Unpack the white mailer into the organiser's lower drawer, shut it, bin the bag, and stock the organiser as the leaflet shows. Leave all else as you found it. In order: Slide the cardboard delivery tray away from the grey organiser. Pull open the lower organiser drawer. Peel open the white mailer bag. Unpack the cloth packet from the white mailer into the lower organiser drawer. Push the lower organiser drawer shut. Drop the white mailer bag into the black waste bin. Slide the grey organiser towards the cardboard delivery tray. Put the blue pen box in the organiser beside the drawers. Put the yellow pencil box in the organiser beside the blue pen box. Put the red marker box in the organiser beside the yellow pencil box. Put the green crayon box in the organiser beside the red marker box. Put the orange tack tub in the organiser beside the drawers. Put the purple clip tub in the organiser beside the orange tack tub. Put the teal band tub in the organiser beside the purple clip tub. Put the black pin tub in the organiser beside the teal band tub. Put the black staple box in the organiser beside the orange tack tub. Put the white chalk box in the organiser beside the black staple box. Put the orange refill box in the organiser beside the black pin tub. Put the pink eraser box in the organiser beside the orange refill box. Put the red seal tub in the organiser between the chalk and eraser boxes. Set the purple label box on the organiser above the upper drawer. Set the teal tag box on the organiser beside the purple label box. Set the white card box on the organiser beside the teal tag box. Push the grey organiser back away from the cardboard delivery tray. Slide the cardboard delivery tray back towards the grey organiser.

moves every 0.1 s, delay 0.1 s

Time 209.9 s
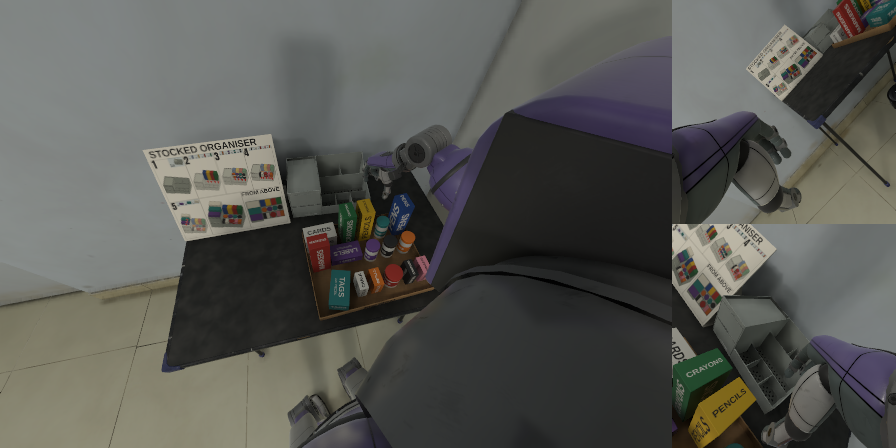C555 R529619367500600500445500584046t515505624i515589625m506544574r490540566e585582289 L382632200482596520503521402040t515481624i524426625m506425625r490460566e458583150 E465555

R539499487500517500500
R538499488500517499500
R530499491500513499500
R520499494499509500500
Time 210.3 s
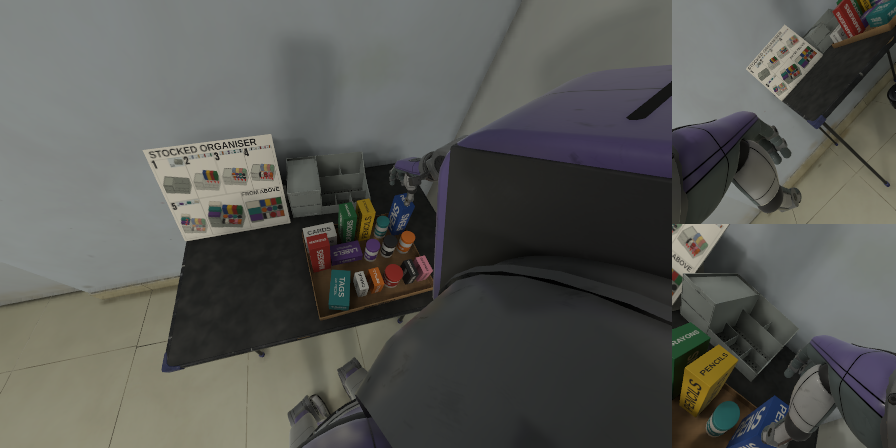C555 R546618362500600501468499595046t515505624i515589625m506544574r490540566e590583276 L382632200482596520503521402040t515481624i524426625m506425625r490460566e458583150 E465555

R511500497
R503500499500501499500
hold
R499500500500500500500
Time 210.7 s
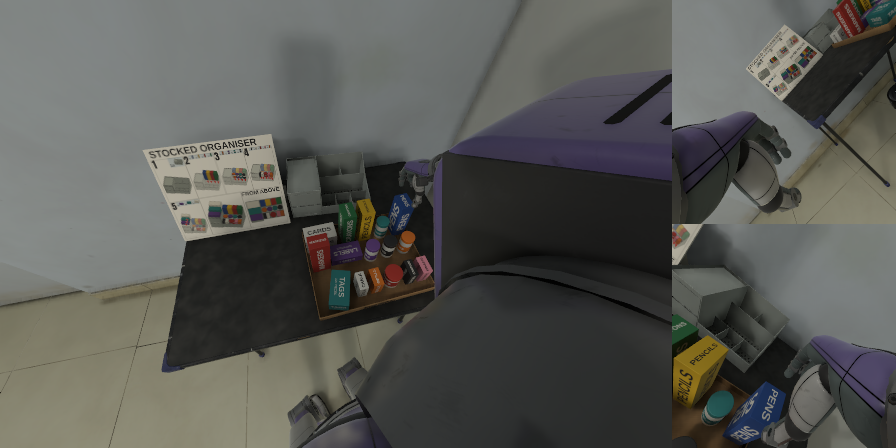C555 R550618361500600500473500596046t515505624i515589625m506544574r490540566e591583272 L382632200482596520503521402040t515481624i524426625m506425625r490460566e458583150 E465555

R500502500
R499511500
R498520500
R499522500
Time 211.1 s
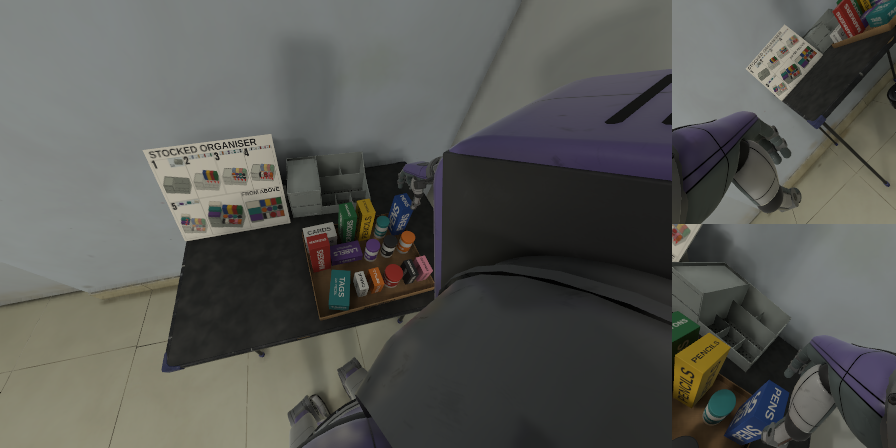C555 R549621361500600500473500596046t515505624i515589625m506544574r490540566e590583272 L382632200482596520503521402040t515481624i524426625m506425625r490460566e458583150 E465555

R500520500
R500512500
hold
hold
